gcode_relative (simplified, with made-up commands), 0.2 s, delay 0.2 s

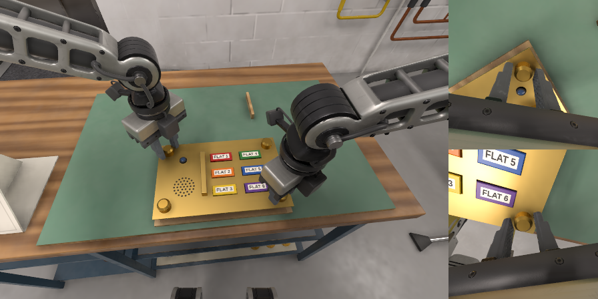R 295 -115 64, 0 1 -100, 56 -83 0, 31. L 405 131 64, 0 0 -100, 78 -62 0, 31. Base. Head 0 53. Camera 114 0 450, 60 0 -80, 0 -100 0

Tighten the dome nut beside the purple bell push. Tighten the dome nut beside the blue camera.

T1 G91 G1 X-0.5 Y-0.2 Z-0.4 A0.0 B0.0 C13.3 S21.1
T2 G91 G1 X0.0 Y0.0 Z0.0 A0.0 B0.0 C13.3 S21.2
